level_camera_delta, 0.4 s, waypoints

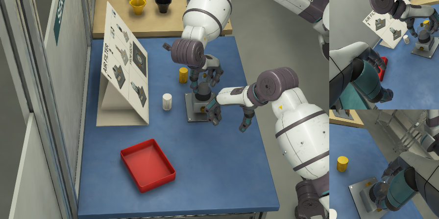R 153 1156 1272, -1 100 0, 75 0 66, 50, tips 21 22 153, 30 93 155, 5 93 155. L 209 1040 977, 0 100 -1, 88 -1 -47, 60, tips 21 -17 153, 30 -98 155, 6 -98 154. Camera 2126, 1 71 70, 100 -1 0

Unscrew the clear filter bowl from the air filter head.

R500500500500492500482t501525494i499483497m501491497 L499500500500500500501t499500500i500500500m500500500
